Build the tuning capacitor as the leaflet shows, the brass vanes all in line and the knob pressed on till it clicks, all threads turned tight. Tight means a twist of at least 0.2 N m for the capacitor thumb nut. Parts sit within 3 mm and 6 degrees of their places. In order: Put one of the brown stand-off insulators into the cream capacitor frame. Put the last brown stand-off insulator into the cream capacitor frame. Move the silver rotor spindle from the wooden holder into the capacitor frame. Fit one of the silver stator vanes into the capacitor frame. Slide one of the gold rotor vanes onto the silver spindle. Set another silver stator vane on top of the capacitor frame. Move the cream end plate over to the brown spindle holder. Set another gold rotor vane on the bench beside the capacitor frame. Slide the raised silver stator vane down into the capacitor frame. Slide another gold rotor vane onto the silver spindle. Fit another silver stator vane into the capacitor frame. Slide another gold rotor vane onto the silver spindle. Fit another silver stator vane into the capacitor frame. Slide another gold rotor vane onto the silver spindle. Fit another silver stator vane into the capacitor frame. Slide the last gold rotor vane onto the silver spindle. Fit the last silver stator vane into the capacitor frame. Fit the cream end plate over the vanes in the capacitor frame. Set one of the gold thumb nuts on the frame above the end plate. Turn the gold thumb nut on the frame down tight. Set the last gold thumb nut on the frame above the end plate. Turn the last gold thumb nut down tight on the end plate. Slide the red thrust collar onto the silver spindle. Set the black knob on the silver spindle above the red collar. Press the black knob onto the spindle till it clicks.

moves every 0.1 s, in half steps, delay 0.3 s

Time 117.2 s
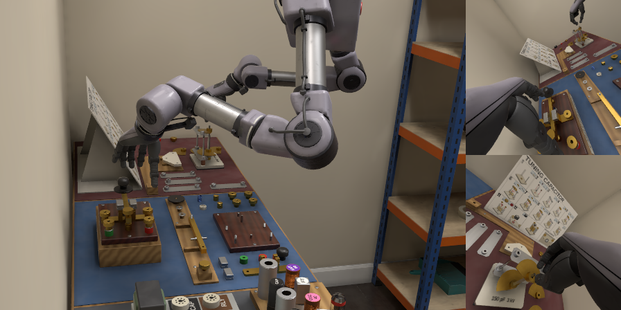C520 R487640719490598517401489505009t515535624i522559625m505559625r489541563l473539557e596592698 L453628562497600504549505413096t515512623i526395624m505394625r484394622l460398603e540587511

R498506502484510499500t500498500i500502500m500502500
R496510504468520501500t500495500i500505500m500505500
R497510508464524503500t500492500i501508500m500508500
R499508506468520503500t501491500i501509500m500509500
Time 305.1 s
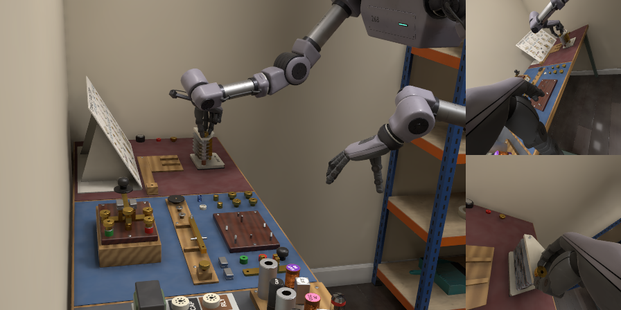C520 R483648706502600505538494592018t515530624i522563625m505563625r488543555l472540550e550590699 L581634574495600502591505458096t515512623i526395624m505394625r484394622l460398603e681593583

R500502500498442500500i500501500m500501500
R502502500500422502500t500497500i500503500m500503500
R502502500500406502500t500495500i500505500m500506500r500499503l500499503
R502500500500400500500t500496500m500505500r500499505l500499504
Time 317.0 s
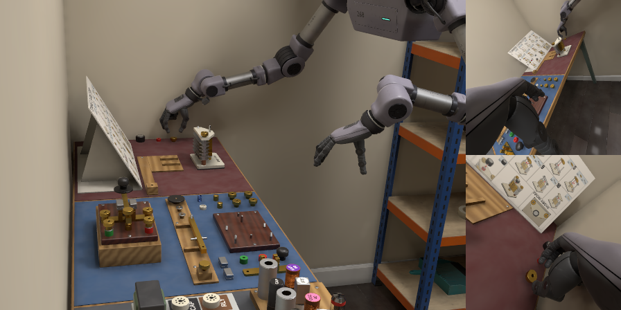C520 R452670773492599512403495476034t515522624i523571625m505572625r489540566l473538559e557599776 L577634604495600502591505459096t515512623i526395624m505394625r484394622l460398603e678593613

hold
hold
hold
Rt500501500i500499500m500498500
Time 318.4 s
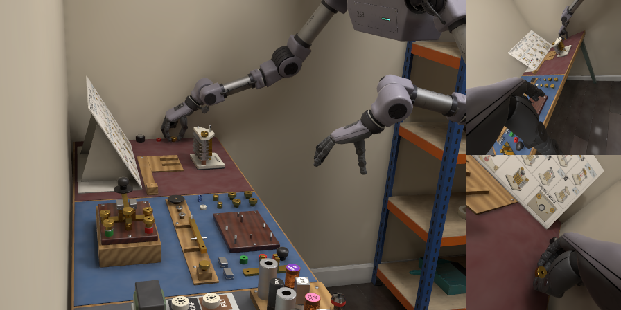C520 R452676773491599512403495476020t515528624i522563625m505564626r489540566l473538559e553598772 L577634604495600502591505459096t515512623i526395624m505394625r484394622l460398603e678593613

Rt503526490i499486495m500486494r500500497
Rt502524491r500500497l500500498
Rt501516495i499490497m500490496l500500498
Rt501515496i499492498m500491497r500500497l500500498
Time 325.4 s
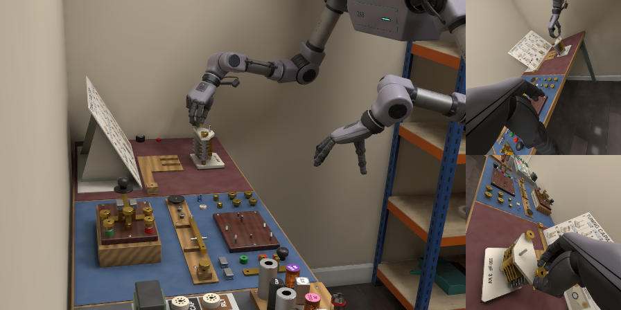C520 R477646729485599502455495411020t516528624i522563626m505564626r488543556l472540551e570605775 L577634604495600502591505459096t515512623i526395624m505394625r484394622l460398603e678593613

R496502504499432490500t499494500i501507500m500507500r500499503l500499502
R496500502499426490500t499495500m500505500r500499505l500498505
R496500500499420490500t500498500r500499506l501498506
R496502502503418490500m500500499r500499506l500499505
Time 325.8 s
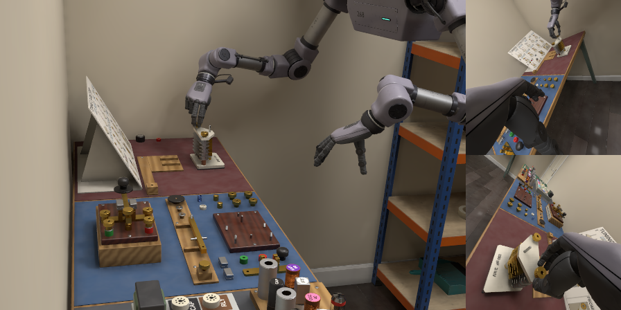C520 R477647730488599497485496401025t516526625i522565626m505566626r488543556l472540551e563601777 L577634604495600502591505459096t515512623i526395624m505394625r484394622l460398603e678593613

R496502498505420490500t500501500r500499505l500500504
R498500496505422490500r500499504
R500500496503426494500
R500498498502440498500
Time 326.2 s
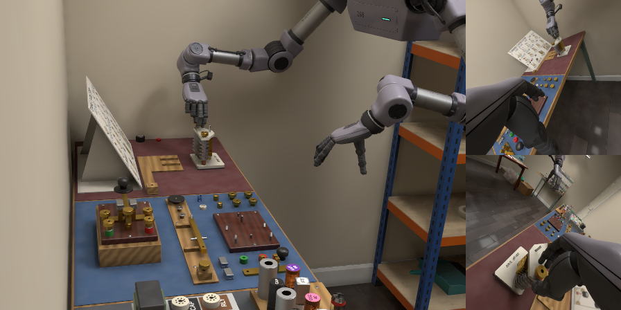C520 R476647730498600494542496409033t515523625i523571626m505570626r489541563l473538557e544593767 L577634604495600502591505459096t515512623i526395624m505394625r484394622l460398603e678593613

R502500500504458498500
R502500500504476498500
R502500498502488500500
hold
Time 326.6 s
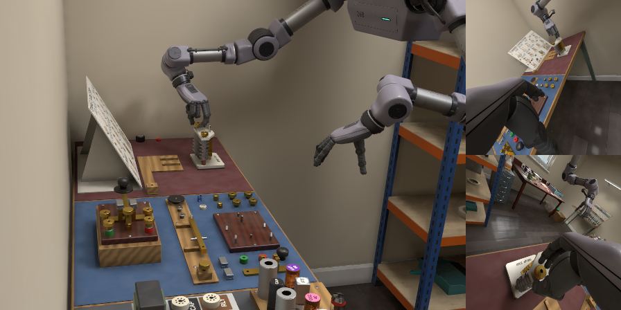C520 R476647729504600495578494438032t515523625i523571626m505570625r489540566l473538559e529580749 L577634604495600502591505459096t515512623i526395624m505394625r484394622l460398603e678593614

hold
hold
R500500500t500502500i500497500m500499500
R502500502500502500500t500506500i499494500m500495500
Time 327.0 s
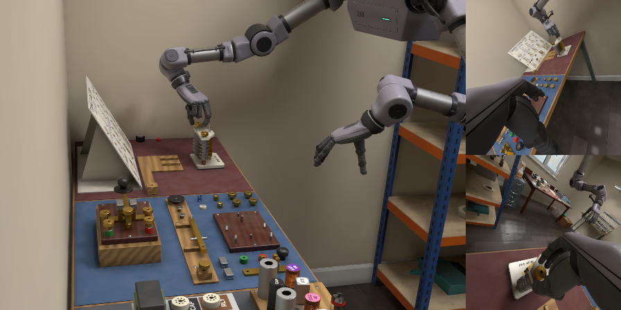C520 R476647729504600497584495447032t515523625i523571626m505570625r489540566l473538559e526576745 L577634604495600502591505459096t515512623i526395624m505394625r484394622l460398603e678593613

R502500502500508500500
R500500502500516500500t500505500i499494500m500495500
R498500502500534500500t500501500i500498500m500498500
R500502502500552500500t500505498i500498499
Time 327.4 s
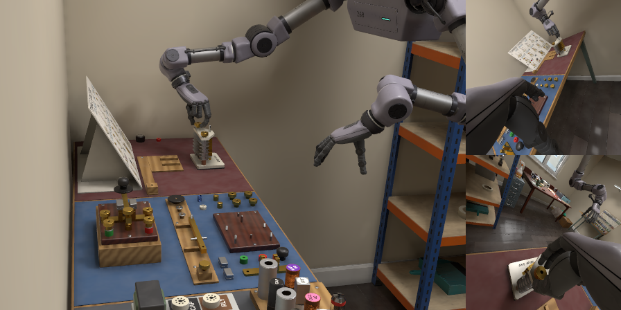C520 R477647729504600497584495446026t515526625i522567626m505567625r489540566l473538559e527577746 L577634604495600502591505459096t515512623i526395624m505394625r484394622l460398603e678593613

R500502504500572500500t501509497i500496498m500498498r500500497l500500498
R500502504498586500500t501514496i499493498m500495498
R502500502498590502500t502512497r500500497l500500497
R502500502498594502500i499492498m500494498r500500497
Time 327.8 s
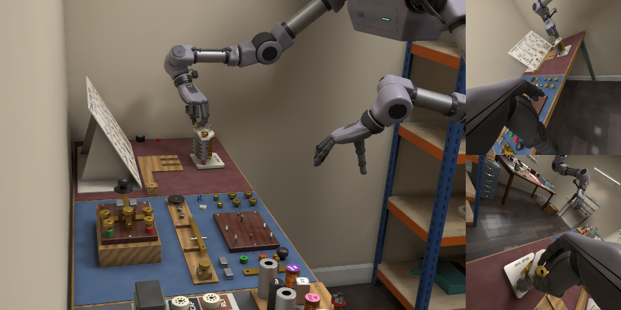C520 R476647730504600497568495427021t515528624i522564626m505564625r489540566l473538559e533584753 L577634604495600502591505459096t515512623i526395624m505394625r484394622l460398603e678593613

R502500500498594500500l500500498
R502500500498596500500r500500497l500500498
R502500500498596502500r500501497l500500498
R502500500500594502500
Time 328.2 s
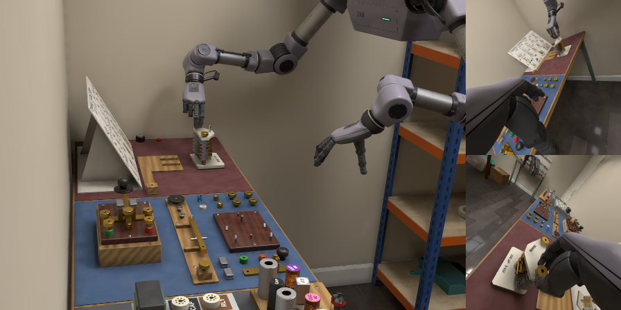C520 R477647730500600496500496400018t514531624i522564625m505564625r489540562l473538556e549596772 L577634604495600502591505459096t515512623i526395624m505394625r484394622l460398603e678593613

R502500500500596502500t503511497r500501497l500501498
R502500500500594502500
R502500500502592502500
R500500500502594502500i499491497r500501499l500501498
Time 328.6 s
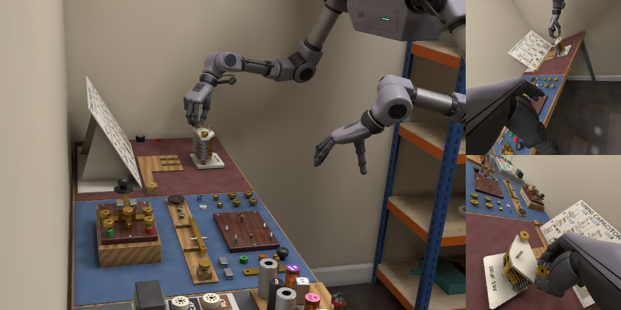C520 R477647730498600496441496419018t514531624i522564625m505564625r488541559l473538554e567604776 L577634604495600502591505459096t515512623i526395624m505394625r484394622l460398603e678593613

R500500498502594502500
R502500498502596500500
R500500498504594500500
R500500498504592500500
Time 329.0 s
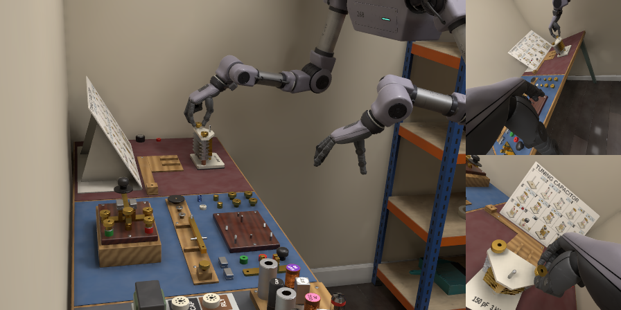C520 R477647729495600498401495486018t515531624i522565625m505564625r488542556l472539552e579609760 L577634604495600502591505459096t515512623i526395624m505394625r484394622l460398603e678593613

R500500498502594500500
R500500500502594500500
R500500498504592500500
R500500498502594500500
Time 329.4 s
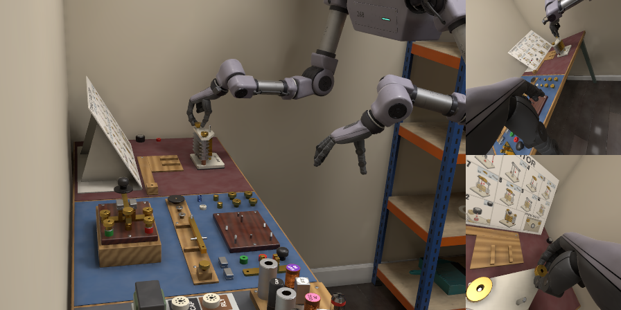C520 R477647729496600501411496546018t516531624i522565625m505564624r488543556l472540551e578608742 L577634604495600502591505459096t515512623i526395624m505394625r484394622l460398603e678593614

R498500500500592500500
R498500500500594498500t500510497l500501500
R498500500500594498500
R500500502502590500500
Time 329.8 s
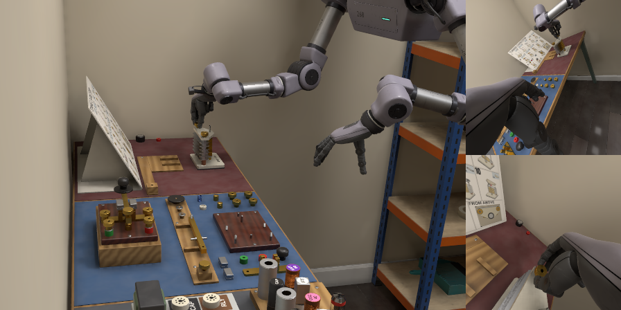C520 R477648729498600504463495593018t516531624i522564625m505563624r488543556l472540551e565602730 L577634604495600502591505459096t515512623i526395624m505394625r484394622l460398603e678593614

R502500502502576500500
R502498504500560498500
R502498504500532498500
R502500502500510500500t502513497i499494499m500497499
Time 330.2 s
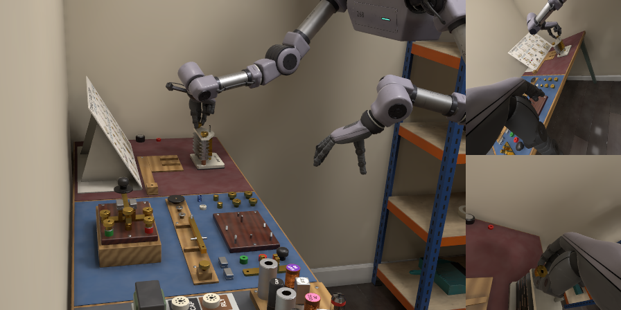C520 R476648729501600505531495595018t515530624i522564625m505563624r488543556l472541551e545588725 L577634604495600502591505459096t515512623i526395624m505394625r484394622l460398603e678593613

hold
hold
Rt501510497i500495498m500498499
R502502502500496500500t500503499i500498499m500499499
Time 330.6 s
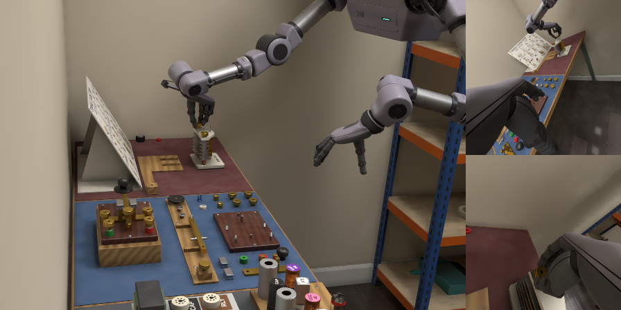C520 R476647729503600505557495582018t515530624i522563625m505562624r488543556l472541551e536580724 L577634604495600502591505459096t515512623i526395624m505394625r484394622l460398603e678593613

R502502502500490500500t500499500i500500499m500500499
R502500502500482500500i500501500m500501500
R502500500500464500500t500499500i500501500
R502502500500442500500i500502501m500502501
R502504498500418500500t500498499i500503500m500504500
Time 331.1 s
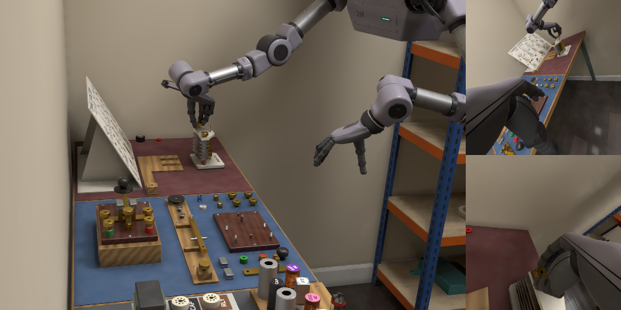C520 R476647729503600504556495583019t515529624i522563625m505563624r488543556l472541551e537581724 L577634604495600502591505459096t515512623i526395624m505394625r484394622l460398603e678593613

R502502500500400500500t500496499i501506500m500505500r500499503l500499502
R502500500500390502500t500496500m500505501r500499505l501498505
R502500502500390502500i500503500r500499505l501497505
R502500502500388502500t500499501r500499506l500498506
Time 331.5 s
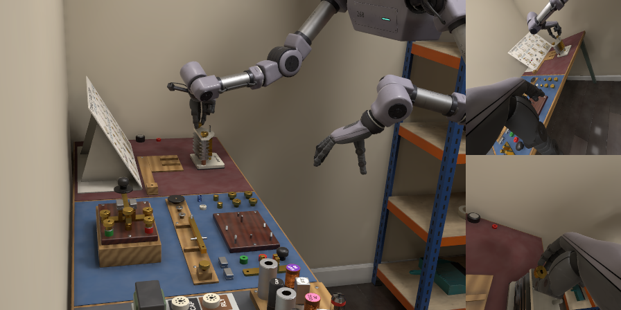C520 R476647729502600505525495597023t515527624i522565625m505564624r488543556l472541551e549592726 L577634604495600502591505459096t515512623i526395624m505394625r484394622l460398603e678593613

R500500502500390502500m500501500r500499505
R500500502500388502500r500499504
R500498502500388502500l500500501
R500498502498388502500
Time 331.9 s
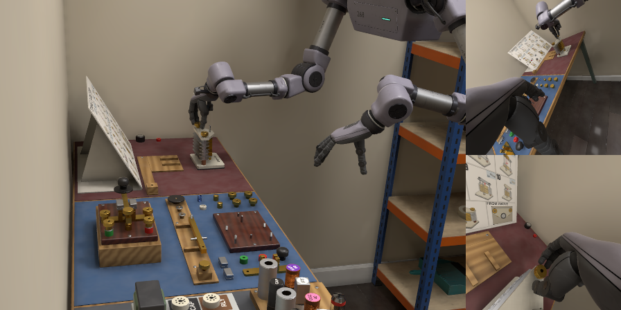C520 R477648729499600504447496585032t515523624i523570625m505569625r488541561l473538556e571605734 L577634604495600502591505459096t515512623i526395624m505394625r484394622l460398603e678593613

R498498502498390502500
R498498502498392502500
R498496500498388500500
R498496500496388500500
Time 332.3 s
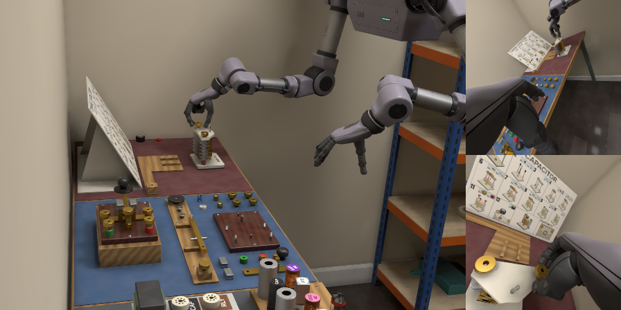C520 R477648730496600501400496507032t515523625i523570625m505570625r489540566l473537559e581610751 L577634604495600502591505459096t515512623i526395624m505394625r484394622l460398603e678593613

R496496500496390500500
R498498502498390498500
R498498500498392498500
R496496500498390498500
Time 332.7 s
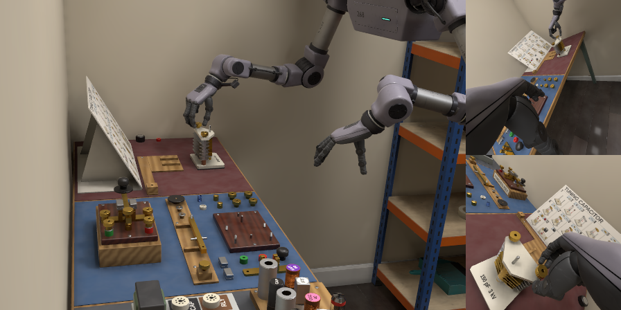C520 R477648730496600498428496431032t515523625i523570625m505570625r489540566l473537559e572606772 L577634604495600502591505459096t515512623i526395624m505394625r484394622l460398603e678593613

R496496500498392498500
R496498498498388498500
R498498496500392498500
R500496496500412498500
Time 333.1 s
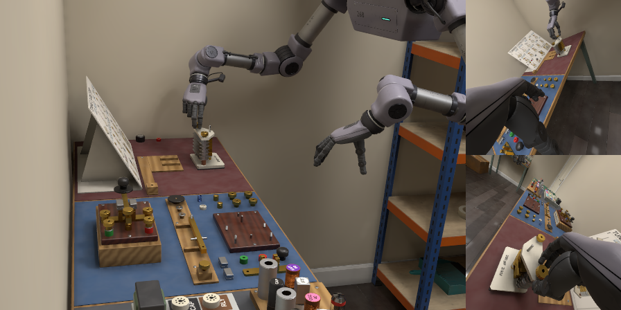C520 R477648730499600496491496400032t515523625i523570625m505570625r489540566l473537559e552597773 L577634604495600502591505459096t515512623i526395624m505394625r484394622l460398603e678593613

R502496498500430498500
R502496500502454498500
R500496500502476500500
R500498500502490500500
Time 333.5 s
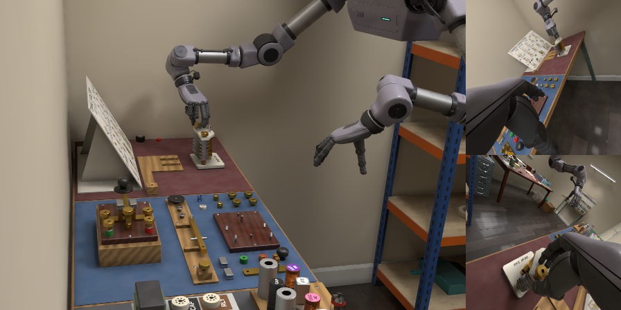C520 R476648730503600496570495429032t515523625i523570625m505570625r489540566l473537559e532584753 L577634604495600502591505459096t515512623i526395624m505394625r484394622l460398603e678593614

hold
R500500498
hold
hold
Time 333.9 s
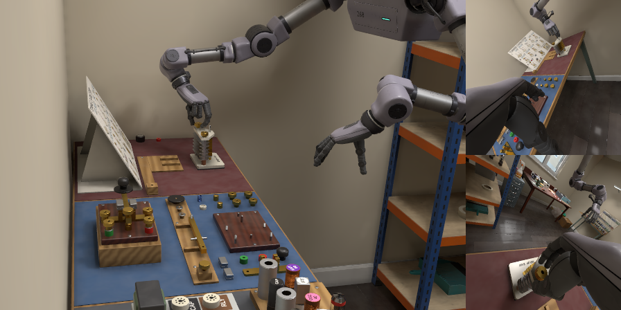C520 R477647730504600497584495446032t515523625i523570625m505570625r489540566l473537559e527576746 L577634604495600502591505459096t515512623i526395624m505394625r484394622l460398603e678593613

hold
Rt500505500i500497500m500497500
R498500500500502500500t500506500i500495500m500495500
R498500500500508500500t500506500
R500498500500516500500t500505500i500495500m500495500
R500500502500532500500t500502499i500499500m500499500
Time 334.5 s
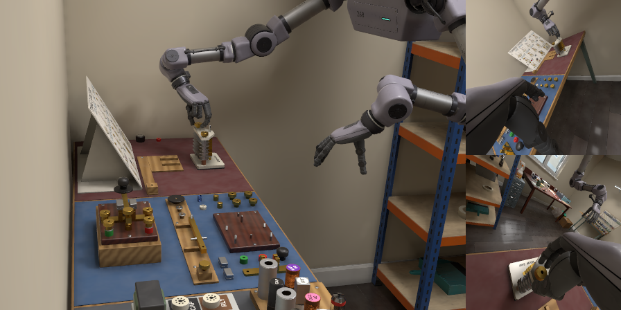C520 R477647730505600497584495446031t515524625i523570625m505570625r489540566l473537559e527576745 L577634604495600502591505459096t515512623i526395624m505394625r484394622l460398603e678593613

R500502502500552500500t501506498i500498499m500498499r500500499
R500502502500572500500t501511496i500496498m500497498r500500497l500500498
R500500504498586502500t502513496i500494498m500495498
R502500502498594502500i499494498r500500497l500500497
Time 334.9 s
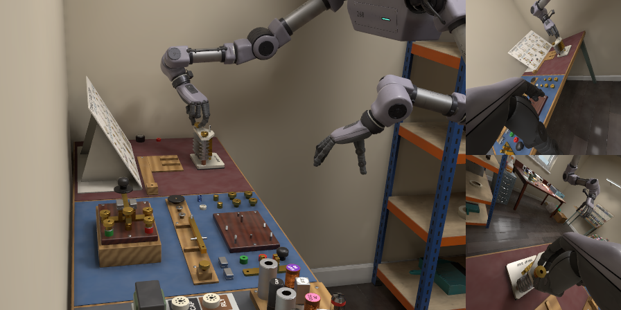C520 R476647729504600497579495439021t515528625i522565625m505564625r489540566l473537559e530580750 L577634604495600502591505459096t515512623i526395624m505394625r484394622l460398603e678593613

R502500502498596500500i499493498m500495498r500500497
R502500500498594500500l500500498
R502500500498594502500r500500497l500500498
R502500500498594502500r500501497l500500498
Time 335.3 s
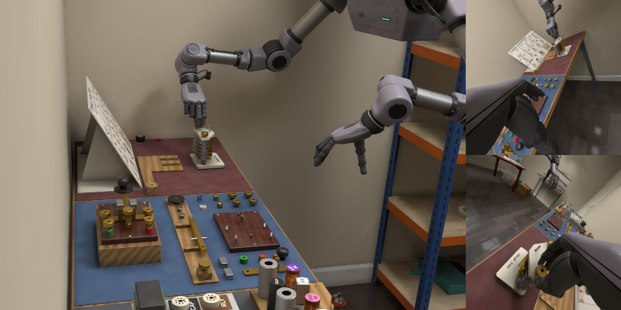C520 R476648730501600496525496403018t514531623i522565625m505564625r489540563l473537557e545594767 L577634604495600502591505459096t515512623i526395624m505394625r484394622l460398603e678593613

R502500500498594502500
R502500498500592502500m500495498r500501498l500501498
R502500498500592502500
R502498498500596502500r500501498l500501498
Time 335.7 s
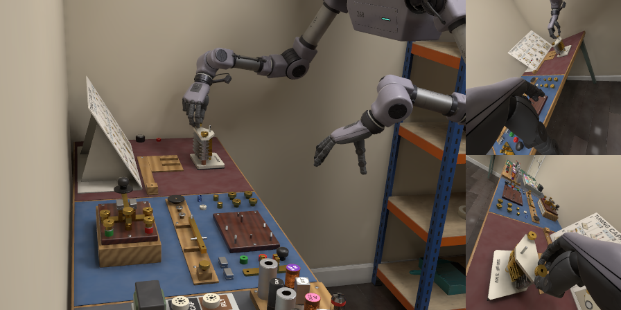C520 R477648730498600496456496410018t515531623i522565625m505564624r489540559l473537554e563602777 L577634604495600502591505459096t515512623i526395624m505394625r484394622l460398603e678593613

R500500498502594500500
R500500498502594500500
R500498496502596502500r500501499l500501499
R500500496504592502500
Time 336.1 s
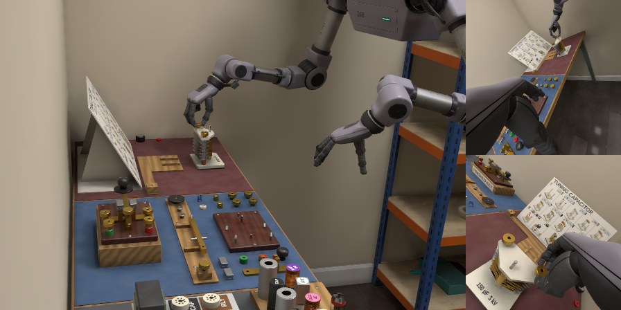C520 R477648730496600497412495452018t515532623i522565625m505564624r488541557l473538553e578609765 L577634604495600502591505459096t515512623i526395624m505394625r484394622l460398603e678593613

R498500496504594500500
R498500498502594500500
R498498498502594500500
R498498498502594500500
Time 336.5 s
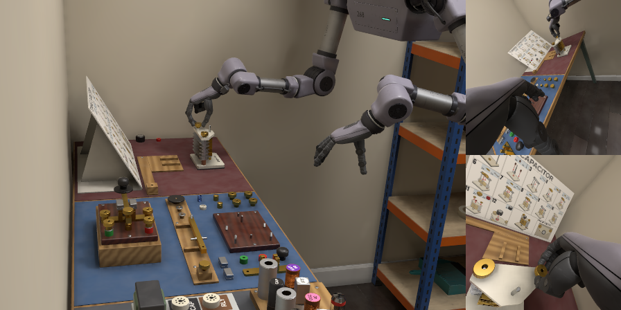C520 R477648729495600501405495530018t515532623i522565625m505564624r488543555l472539551e580609746 L577634604495600502591505459096t515512623i526395624m505394625r484394622l460398603e678593614

R498500498502594500500
R498500498502592500500
R496498498502594498500
R496498500500592498500
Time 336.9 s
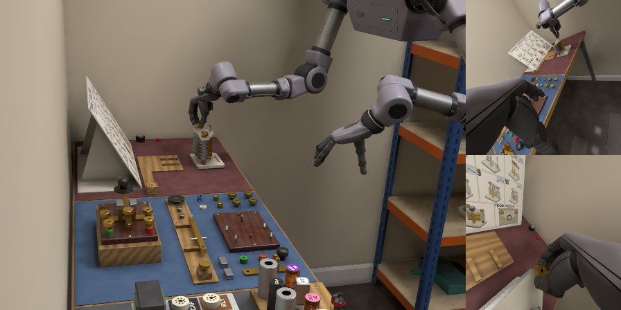C520 R477648729497600503447496585018t515531623i522565625m505563624r488543555l472540551e569604733 L577634604495600502591505459096t515512623i526395624m505394625r484394622l460398603e678593614

R498498502500590498500
R498498502500578498500
R500498504500558498500
R500498504500532500500
